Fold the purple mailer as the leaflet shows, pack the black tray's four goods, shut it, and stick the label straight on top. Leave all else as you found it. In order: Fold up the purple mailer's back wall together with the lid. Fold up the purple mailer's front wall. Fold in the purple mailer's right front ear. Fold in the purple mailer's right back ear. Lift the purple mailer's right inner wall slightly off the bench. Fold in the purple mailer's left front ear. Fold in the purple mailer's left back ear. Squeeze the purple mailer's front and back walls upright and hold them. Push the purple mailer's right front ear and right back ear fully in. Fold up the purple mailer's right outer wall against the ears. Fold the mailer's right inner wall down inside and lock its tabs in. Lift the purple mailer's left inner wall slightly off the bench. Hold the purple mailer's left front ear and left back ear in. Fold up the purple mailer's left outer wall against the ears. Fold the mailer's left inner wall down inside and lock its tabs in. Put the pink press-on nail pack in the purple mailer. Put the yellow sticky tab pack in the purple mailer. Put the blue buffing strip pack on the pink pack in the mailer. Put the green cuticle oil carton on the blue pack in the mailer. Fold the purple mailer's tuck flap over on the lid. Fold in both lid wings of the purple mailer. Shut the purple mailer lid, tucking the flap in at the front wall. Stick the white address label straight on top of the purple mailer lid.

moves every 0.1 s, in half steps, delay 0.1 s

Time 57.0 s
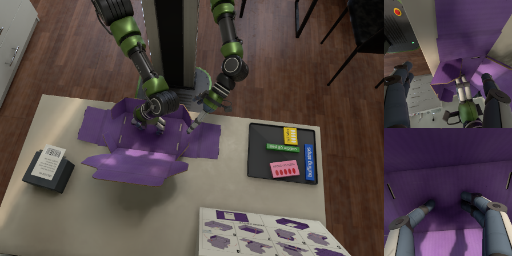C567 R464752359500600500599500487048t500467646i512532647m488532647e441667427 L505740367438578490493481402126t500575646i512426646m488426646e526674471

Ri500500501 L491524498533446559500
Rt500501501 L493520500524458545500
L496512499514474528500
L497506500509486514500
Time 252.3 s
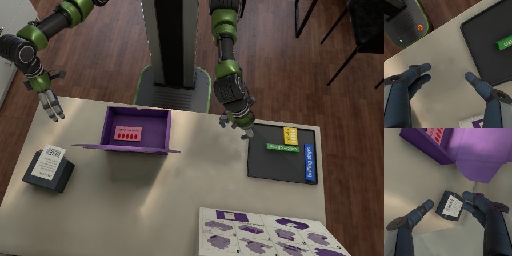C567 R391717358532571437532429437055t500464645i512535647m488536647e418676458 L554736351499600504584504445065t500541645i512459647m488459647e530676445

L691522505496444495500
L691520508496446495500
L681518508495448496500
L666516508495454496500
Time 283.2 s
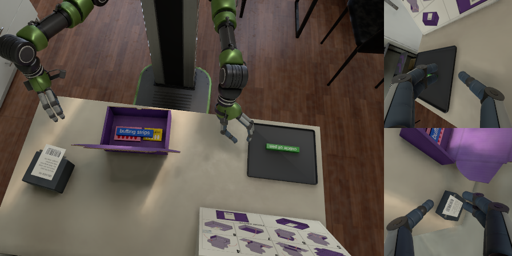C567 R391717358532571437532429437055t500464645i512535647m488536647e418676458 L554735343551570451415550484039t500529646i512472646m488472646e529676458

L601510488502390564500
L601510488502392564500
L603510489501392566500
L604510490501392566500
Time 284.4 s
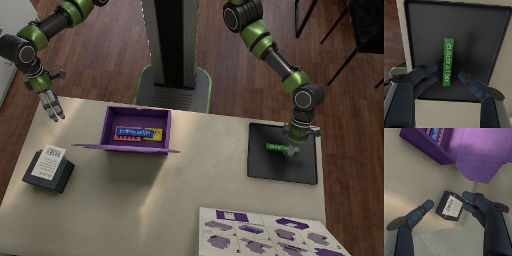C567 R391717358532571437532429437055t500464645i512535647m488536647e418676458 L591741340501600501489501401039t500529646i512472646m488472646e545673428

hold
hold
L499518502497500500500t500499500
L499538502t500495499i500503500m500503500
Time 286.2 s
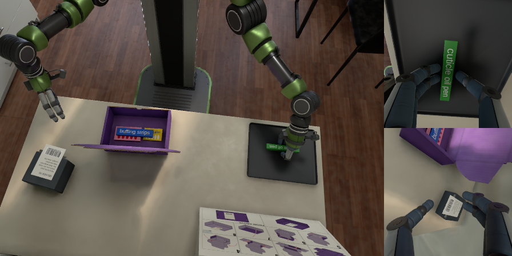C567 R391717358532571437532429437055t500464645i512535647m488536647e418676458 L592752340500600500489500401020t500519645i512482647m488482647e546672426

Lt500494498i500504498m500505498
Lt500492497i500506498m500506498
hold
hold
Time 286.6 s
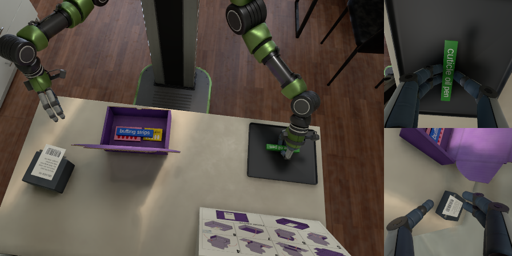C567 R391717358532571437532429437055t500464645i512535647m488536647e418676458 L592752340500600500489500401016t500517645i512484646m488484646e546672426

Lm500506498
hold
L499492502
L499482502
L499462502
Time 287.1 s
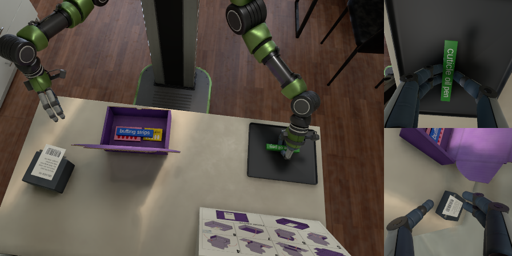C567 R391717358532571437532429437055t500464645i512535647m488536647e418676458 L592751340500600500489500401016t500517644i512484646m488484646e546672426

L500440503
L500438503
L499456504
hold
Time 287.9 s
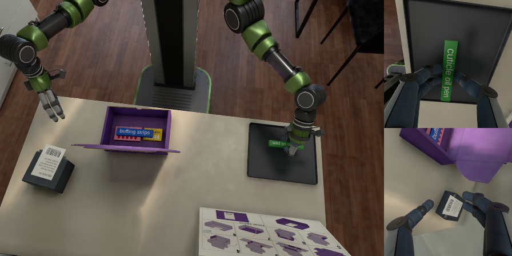C567 R391717358532571437532429437055t500464645i512535647m488536647e418676458 L591742340500600500489500401016t500517644i512484646m488484646e545673428

L467488508499530477500
L435478514499562454500
L408470519499588437500
L399464522497598430500
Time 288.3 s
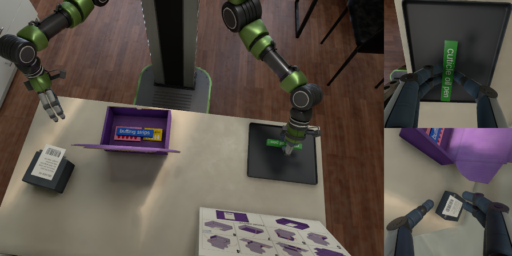C567 R391717358532571437532429437055t500464645i512535647m488536647e418676458 L586740341513599499471502404016t500517644i512484646m488484646e539675434

L395464524498602429500
L397464525498602429500
L399466525498604429500
L401468523497604430500
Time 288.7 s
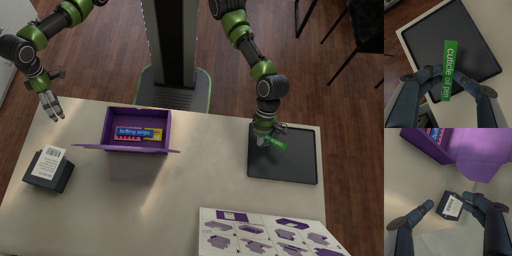C567 R391717358532571437532429437055t500464645i512535647m488536647e418676458 L571734344546587481429522433016t500517644i512484646m488484646e530677450

L402470524497604430500
L403472523496606432500
L405474524494606431500
L406476522493606432500
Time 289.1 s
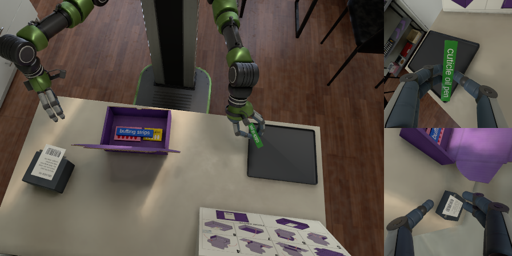C567 R391717358532571437532429437055t500464645i512535647m488536647e418676458 L556729346556566450418552478016t500517644i512484646m488484646e528675466

L406476522494608434500
L407476521494608434500
L408478519493608435500
L410482518492608434500
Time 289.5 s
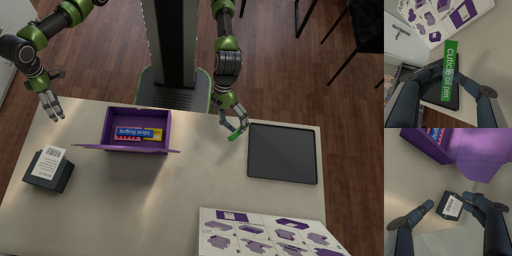C567 R391717358532571437532429437055t500464645i512535647m488536647e418676458 L540725349537546419442579518016t500517644i512484646m488484646e530673477

L409482515492608434500
L408484514492608434500
L409484512492608434500
L409486512492608434500
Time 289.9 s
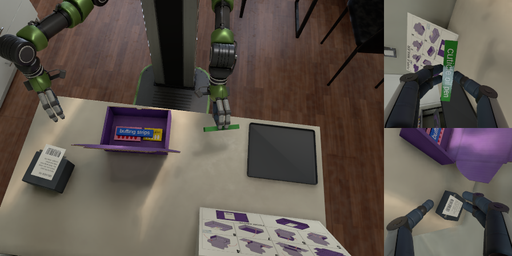C567 R391717358532571437532429437055t500464645i512535647m488536647e418676458 L525722350500535406491593535016t500517644i512484646m488484646e532671481

L408486509492608434500
L408488506492608434500
L406490505492608434500
L405490504492608434500
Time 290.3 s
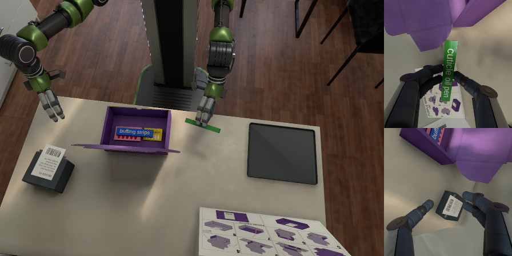C567 R391717358532571437532429437055t500464645i512535647m488536647e418676458 L509720351460539417542588521016t500517644i512484646m488484646e533672478

L404490501490608433500
L404492501488606432500
L403494500488606432500
L403496500490606430500
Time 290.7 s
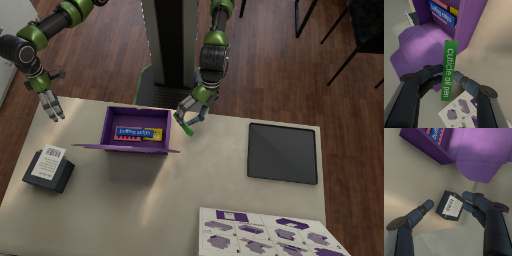C567 R391717358532571437532429437055t500464645i512535647m488536647e418676458 L494719352437556446573566482016t500517644i512484646m488484646e534675468

L403496500491604428500
L402498502491604428500
L400506500491602428500
L399514502492602427500
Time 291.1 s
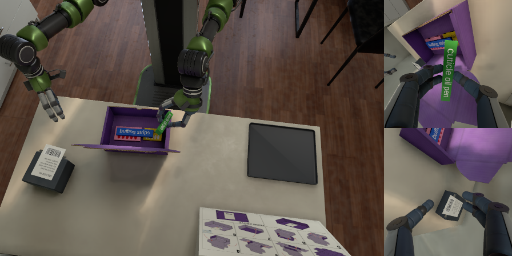C567 R391717358532571437532429437055t500464645i512535647m488536647e418676458 L476720352444581483566531432016t500517644i512484646m488484646e531677452

L396526502490602426500
L396534502489602427500
L402540504489594434500
L412542504489582442500
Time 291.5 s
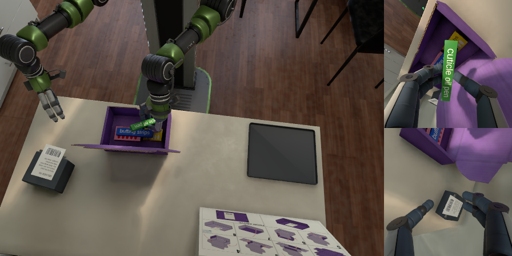C567 R391717358532571437532429437055t500464645i512535647m488536647e418676458 L462725353472596500533510406016t500517644i512484646m488484646e521675438

L428538506489566454500
L445530507491550466500
L466518505494532481500
L485508504497516490500
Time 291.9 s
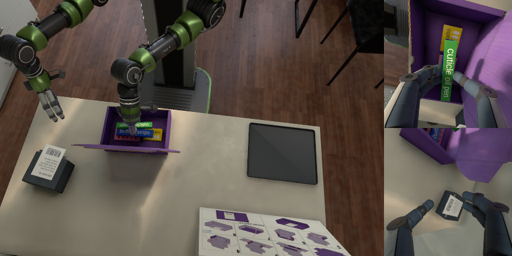C567 R391717358532571437532429437055t500464645i512535647m488536647e418676458 L451731353498600500499500400016t500517644i512484646m488484646e513673433

hold
hold
hold
hold
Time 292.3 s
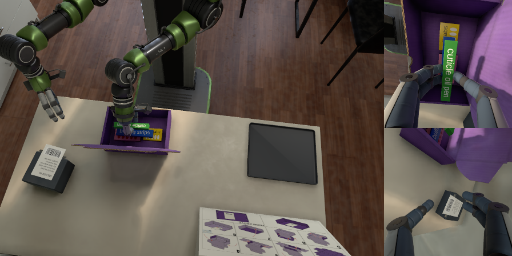C567 R391717358532571437532429437055t500464645i512535647m488536647e418676458 L450732353500600500495500400016t500517644i512484646m488484646e512673432

hold
L504500501
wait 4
L502522501
L502542501
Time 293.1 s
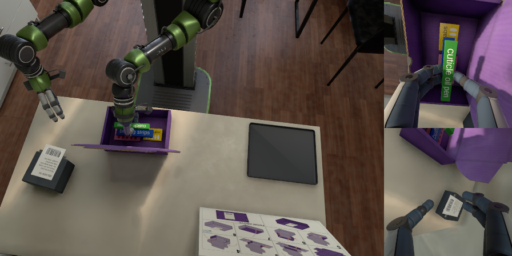C567 R391717358532571437532429437055t500464645i512535647m488536647e418676458 L450732353500600500495500400016t500517644i512484646m488484646e512673432

L502558501
L502558501
L503550500
L502538501
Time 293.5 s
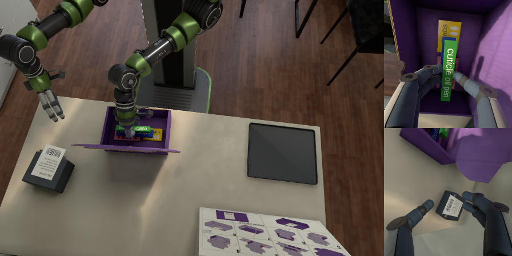C567 R391717358532571437532429437055t500464645i512535647m488536647e418676458 L450741353500600500495500400016t500517644i512484646m488484646e512673431

L502530501
L502524501
L502516501
L502510501
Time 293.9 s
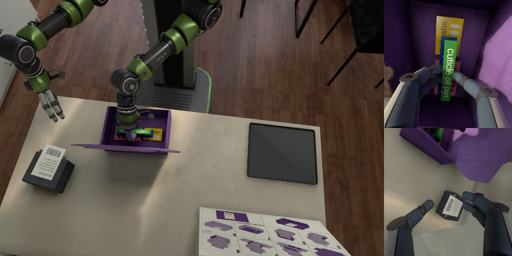C567 R391717358532571437532429437055t500464645i512535647m488536647e418676458 L450746353500600500495500400016t500517644i512484646m488484646e511673431

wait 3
Lt500496499m500504499
Lt500499500i500502500m500501500
Lt500501500i500499500m500499500
Lt500502500i500498500m500498500
Lt500503500i500496500m500497500
Lt500503500m500497500
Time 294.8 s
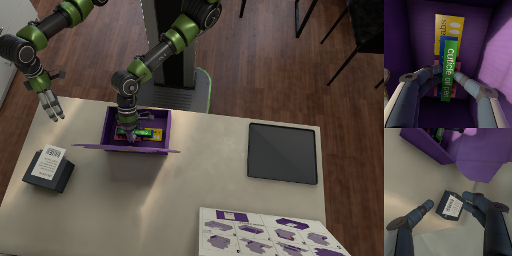C567 R391717358532571437532429437055t500464645i512535647m488536647e418676458 L450747353500600500495500400019t500519645i512483646m488483646e511673431

Li500496500m500497500
Lm500497500
R504496501 Li500496501
R512490494 Lm500497501
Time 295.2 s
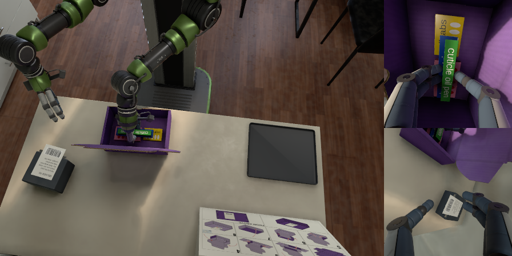C567 R391717358532571437532429437055t500464645i512535647m488536647e418676458 L450747353500600500495500400024t500521645i512480645m488480645e511673431

R522480487 L503498502
R536468479499502502500 L503486502i500497501
R545460473 L503470502
R559448464497504500500 L502440501
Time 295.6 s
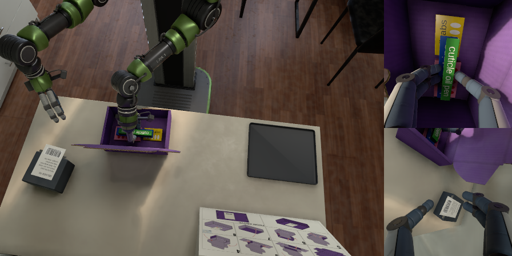C567 R395713355532571437532429437055t500464645i512535647m488536647e418676457 L451745353500600500495500400026t500521645i512478646m488478646e511673431

R571438455496504499500 L500414503t500501500
R580430450494504501500 L500388503t500502500
R584426448493504500500 L502380504500496503500
R587428447493504500500 L517410510497472520500
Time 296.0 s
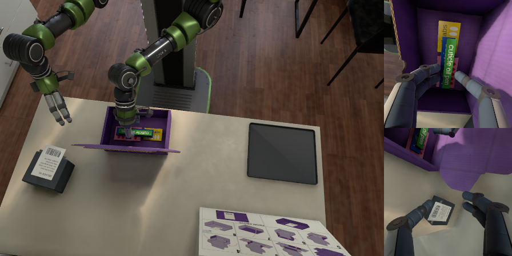C567 R406703347530569434531428438055t500464645i512535647m488536647e417676453 L450730353500600499495499400028t500523645i512477647m488478646e513673432

R588428446491506498500 L534454521495446541500
R587430443491506498500 L551490528491424558500
R589430441491506498500 L556504532491414566500
R589432441490506497500 L561508533490412570500
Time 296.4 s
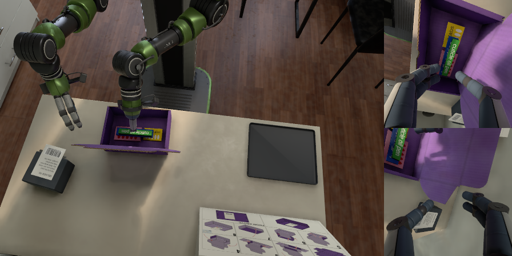C567 R418694339528567431528426440055t500464645i512535647m488536647e418675446 L455725356480598493524498403028t500523645i512477647m488478646e523676442

R589434441490506497500 L559508534490412570500
R587436440490506497500 L561508535491410573500
R585436439491506496500 L561506535491410573500
R587438437492506497500 L563504537491412576500
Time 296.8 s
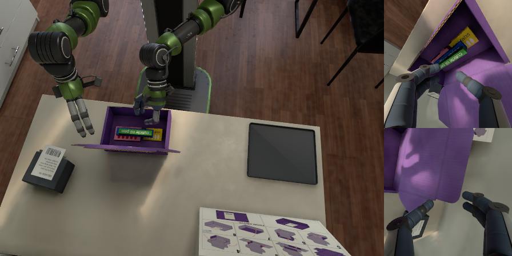C567 R432683329526563427526422443055t500464645i512535647m488536647e421673436 L463726361452583472565512425028t500523645i512477647m488478646e536676457

R588440436494506495500 L565504536492414574500
R587444433497506498500 L562504534493422570500
R588452431500506497500 L556504532495432564500
R590468430504506498500 L547506525496446552500
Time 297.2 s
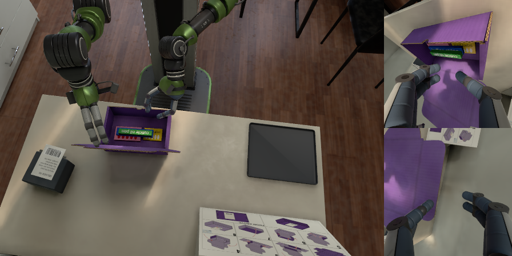C567 R445674318524560424522420444055t500464645i512535647m488536647e426668424 L473726365443560444582539458028t500523645i512477647m488478646e547673469

R591486431507504498500 L536508519497458540500
R587504440508504499500 L522506511498474526500
R576518452510504500500
R561524468508502499500 L504500505499494504500
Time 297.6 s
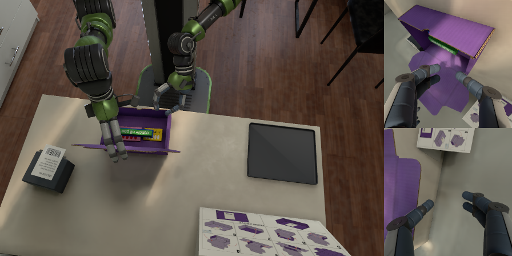C567 R460673308523563426520422440055t500464645i512535647m488536647e433661413 L478727368445547431579556475028t500523645i512477647m488478646e551671473

R544524481507502500500
R528518493
hold
R504502501
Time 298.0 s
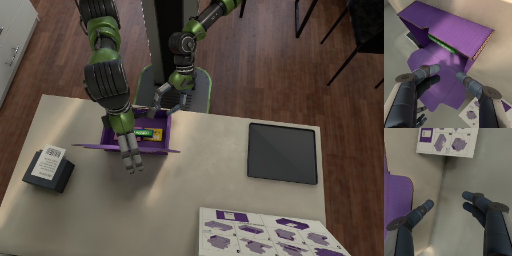C567 R467676304522566428519425437055t500464645i512535647m488536647e436659410 L479727368446547430579557477028t500523645i512477647m488478646e552671473

L499500502
hold
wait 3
R498498503 L496498502
hold
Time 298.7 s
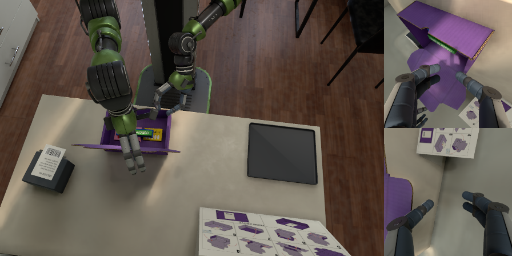C567 R467676304522566428519425437055t500464645i512535647m488536647e436659410 L479727368446547430579556477028t500523645i512477647m488478646e552671473

hold
hold
hold
R496506499 L498516503
R494516495500500497500 L498532503500502500500
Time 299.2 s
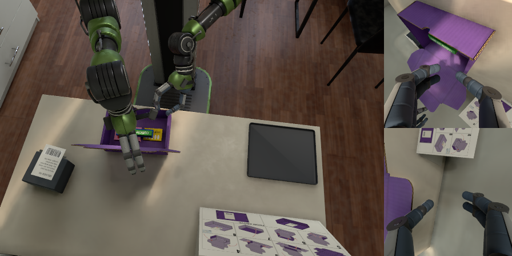C567 R467677304522566428519425437055t500464645i512535647m488536647e436659410 L478728368446547430579557477028t500523645i512477647m488478646e551671473

R494526495 L498544503
R496530499 L499546504
R497524500 L499534504
R500512507 L501526506503500500500t500504502
